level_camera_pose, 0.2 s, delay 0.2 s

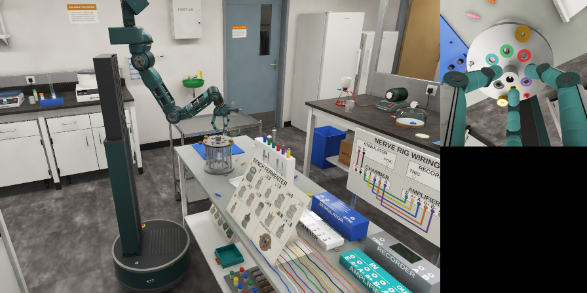R 0 612 1744, 0 100 0, -61 0 -79, 36, tips 0 -26 152, 23 13 153, -22 13 152. Base. Camera 875, -1 38 92, 100 2 0
R500653686500600500439500421036t500500500i500500500m500500500 B500500500

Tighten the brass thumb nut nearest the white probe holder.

R511659681500600500462500408036
